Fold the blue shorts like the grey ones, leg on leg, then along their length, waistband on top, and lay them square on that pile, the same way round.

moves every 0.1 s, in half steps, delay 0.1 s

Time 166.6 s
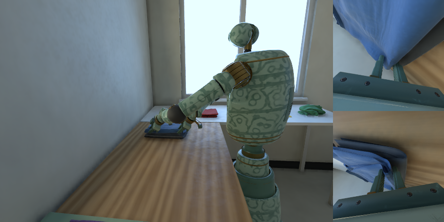C515 R512621554450574545484544411024e581566586 L463621562447567553486554417024e508564465

R502494509 L501494506
R501496504 L501496504
hold
hold
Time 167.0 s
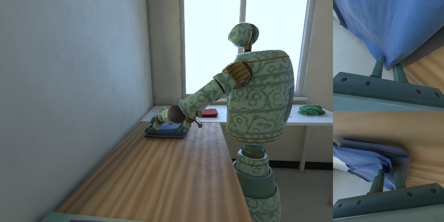C515 R512620555450574545484544411024e581566588 L463620563447566553485555417024e508565466

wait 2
R500500492 L500498490
R497500483 L498498481
R497498477 L497500477
R497498477 L499500477
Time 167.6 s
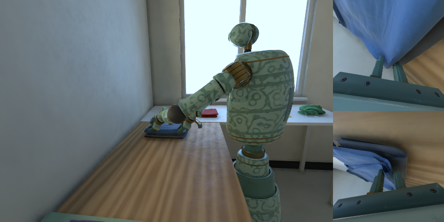C515 R511620553450574545484544412024e581567586 L462620561446566553486555417024e508564464

R498500479 L497500477
R498500479 L496498479e494490480
R497500477 L497500477
R495502474 L495502474
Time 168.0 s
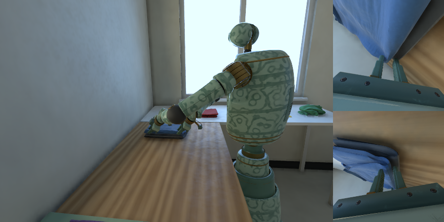C515 R511620548450573546484544412024e580567582 L462620556446566553485555417024e507563460

R498502473 L497502475
R498502473 L497502475
R497502475e491494476 L495502474
R497498475500500498500 L497498475
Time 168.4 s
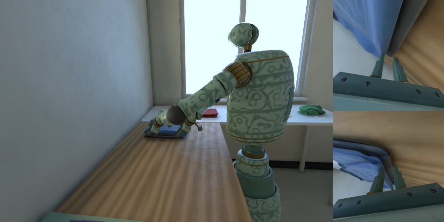C515 R509621542450573546484544412024e578567575 L461621550446566553486555417024e507562454

R502482480499500496500 L505482477498502500500
R510466484497502495500 L513466476494502499500
R515458489495502495500 L517458479494502499500
R515458489495504495500 L516458481495502497500
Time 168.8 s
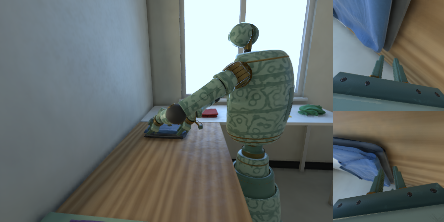C515 R510616538452576545484543411024e577566573 L462616545447567552485553416024e506560449

R513458488497504493500 L516458481495502497500
R513460488497504493500 L514460481
R510474492 L511474488498500500500e495480487
L505492497
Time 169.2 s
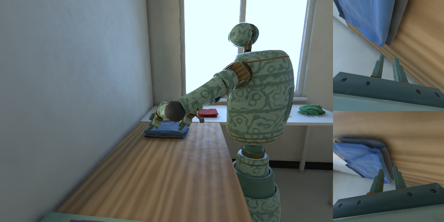C515 R513608536457579544484541410024e577566572 L465608541449570551485551415024e505555444

hold
R500500500
R501496504498500500500 L502496498
R506484532491500496500e504494540 L508484502497502497500
